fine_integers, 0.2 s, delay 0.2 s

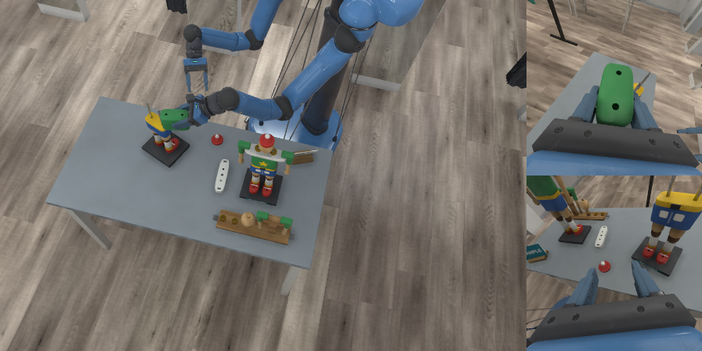R 548 -108 208, 37 74 -56, 89 -45 0, 60. L 730 89 374, 69 -47 -56, -56 -83 0, 54. Base. Camera 1011 927 1637, -29 -34 -89, -83 56 5
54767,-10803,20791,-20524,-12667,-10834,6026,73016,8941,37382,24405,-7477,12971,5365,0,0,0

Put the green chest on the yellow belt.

54784,-10900,20755,-20515,-12656,-10831,6026,73060,8819,37401,24405,-7483,12980,4370,-783,2072,-204
